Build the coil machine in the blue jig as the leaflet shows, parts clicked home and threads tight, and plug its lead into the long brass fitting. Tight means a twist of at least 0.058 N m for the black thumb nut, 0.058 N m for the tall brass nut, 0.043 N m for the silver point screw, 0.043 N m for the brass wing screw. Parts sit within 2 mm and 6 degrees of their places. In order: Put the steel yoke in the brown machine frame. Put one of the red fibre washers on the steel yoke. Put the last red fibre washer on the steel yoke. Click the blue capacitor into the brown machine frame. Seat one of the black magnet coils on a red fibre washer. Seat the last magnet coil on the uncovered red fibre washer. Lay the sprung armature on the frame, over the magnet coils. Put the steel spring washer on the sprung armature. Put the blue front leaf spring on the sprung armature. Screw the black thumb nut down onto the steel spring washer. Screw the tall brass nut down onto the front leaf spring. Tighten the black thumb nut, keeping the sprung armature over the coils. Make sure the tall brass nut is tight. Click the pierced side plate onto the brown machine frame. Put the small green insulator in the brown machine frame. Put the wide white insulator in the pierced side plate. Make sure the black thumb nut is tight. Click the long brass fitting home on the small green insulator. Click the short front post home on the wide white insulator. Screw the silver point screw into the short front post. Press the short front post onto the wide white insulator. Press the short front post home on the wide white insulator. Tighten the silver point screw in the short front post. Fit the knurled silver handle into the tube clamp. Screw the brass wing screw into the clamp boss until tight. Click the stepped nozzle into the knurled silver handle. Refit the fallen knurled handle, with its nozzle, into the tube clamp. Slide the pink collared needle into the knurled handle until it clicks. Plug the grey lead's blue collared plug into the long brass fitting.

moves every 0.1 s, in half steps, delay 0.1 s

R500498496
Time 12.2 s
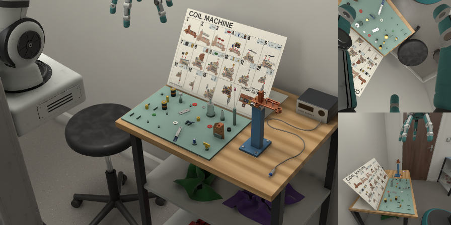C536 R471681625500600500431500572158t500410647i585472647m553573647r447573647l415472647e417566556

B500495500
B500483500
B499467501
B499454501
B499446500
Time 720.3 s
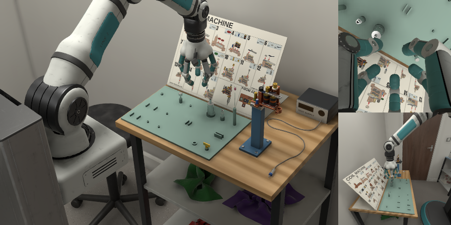C536 R509757646499600500447500585050t500460646i529491647m518524647r483524647l470490647e465636573

R445556556502478500500t500511500m497495500r503495500l506502500
R455554545502482500500t500511500i496502499m497496499l505501499
R466548534502486500500t500504500i497501499m498498499r501498499l503501499
R479538519502492500500t500503499i491503497m495493497r505493497l508503497
R491528509502496500500t500501500i499500500m499499500r501499500l501500500
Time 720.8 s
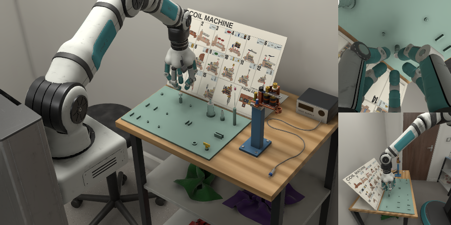C536 R495773661500600500432500573027t500476647i519494646m512516646r488517646l481494646e460653584

R498514500t500504501
Rt500504498i496501498m498497498r502497498l504501498
Rt500501500i501500501m501501501r499501501l499500501
R500496498t500501499i501500500m501500500r501500500l499500500
R500500498t500501501i503499501m502503501r498502501l497499501
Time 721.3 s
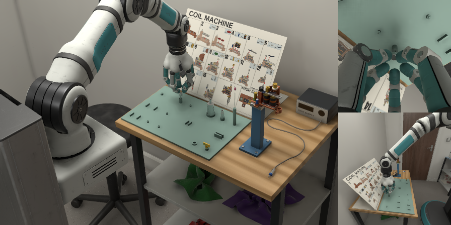C536 R495776661500600500431500572020t500479646i516495646m510514645r490514646l484495646e460654585

R500514496i502499501m501502501
R500526494
R500526496
R500516496
R500506498
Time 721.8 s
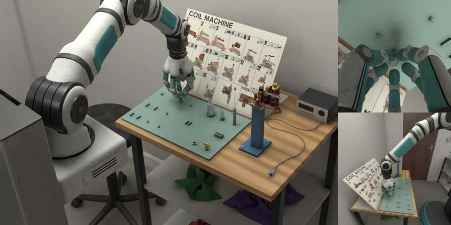C536 R495781661500600500431500572023t500481646i519494647m511516647r488515646l482494646e461658586

hold
hold
hold
Rt500503500i496501500m498497500r502498500l502501500
Rt500505500i495502500m497496500r503497500l504501500
Ri495502499m497495499
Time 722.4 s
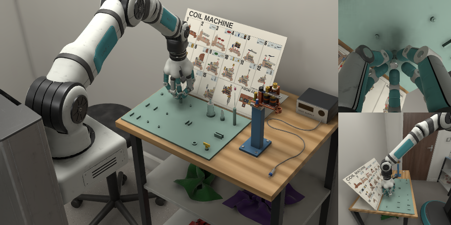C536 R495781661500600500431500572020t500482646i517494647m511515647r489515646l483494646e461658586

Rt500505500i494502499m497495499r503496500l504501500
Rt500505500i495502500m497496500r503496500l504502500
Rt500505500i496501500m497497500l504502500
Rt500499500i495502500m500501500r500500499l505502500
Rt500505497i493502496m496494496r504494496l506502496
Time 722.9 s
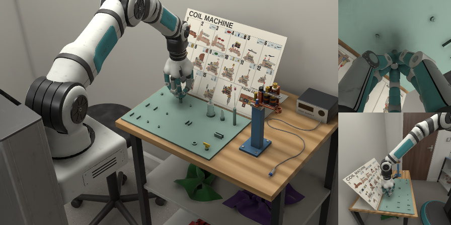C536 R495781661500600500431500572011t500488648i512496648m508511647r492511647l487496648e461658586

Rt500510494i487504491m492488491r508488492l512504492
Rt500514491i482506486m489483487r512484488l517505487
Rt500513493i483505488r511485489
Rt500512493m489485489l516505489
Rm489486489l516505490
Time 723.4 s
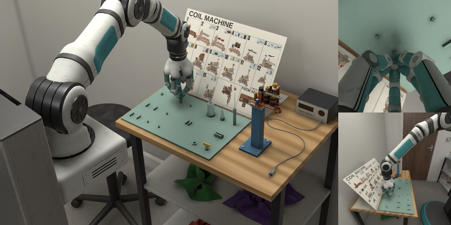C536 R495781661500600500431500572007t500489646i510497646m507509646r493510646l488496646e461658586

hold
hold
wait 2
R500496496
hold
hold
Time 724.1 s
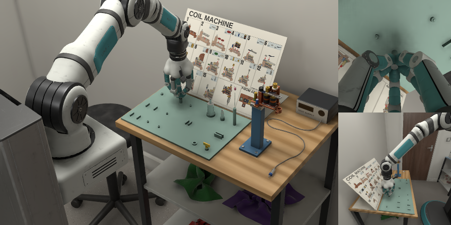C536 R495781661500600500431500572007t500489646i510497646m507510646r493510646l488496646e461658586

hold
R500490498
R500480498
R500468498
R504458494500498500500
R519444479500494500500
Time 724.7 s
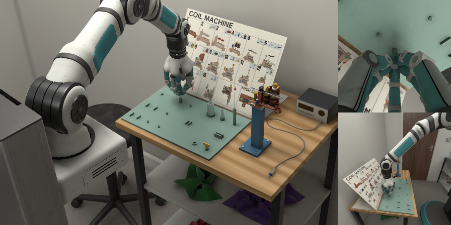C536 R495777661500600500431499572007t500489646i510497646m507510646r493510646l488496646e460654584

R535430460500488500500
R550424443500482500500
R558424432500478500500
R564428428500474500500
R566430428500470500500
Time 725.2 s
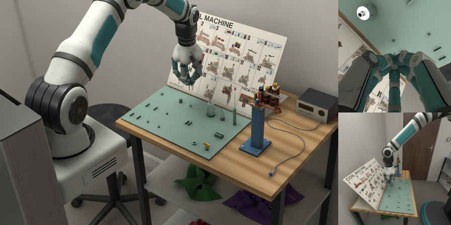C536 R506759649500600501421499561007t500489646i510497646m507510646r493510646l488496646e465636573

R565432426498468500500
R565434424498468500500
R567434424498466500500
R567436426500466500500
R567436424500466500500r511487490
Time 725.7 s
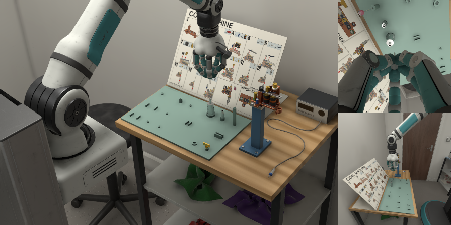C536 R524741629500600501406499534007t500489646i510497646m507510646r493510646l488496646e470624560

R569436423498464500500
R569438423498464500500
R569440423500466500500
R569440421500468500500
R569440421500470500500
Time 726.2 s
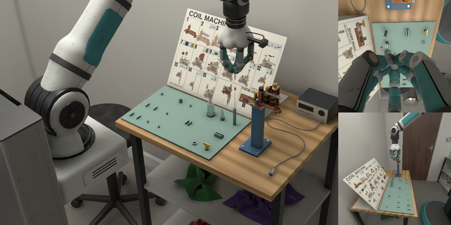C536 R542725609499600501400499503007t500489646i510497646m507510646r493510646l488496646e473618547

R569444421498472500500
R569448421498474500500
R565458426500480498500
R558470434500484498500
R537494456500490500500
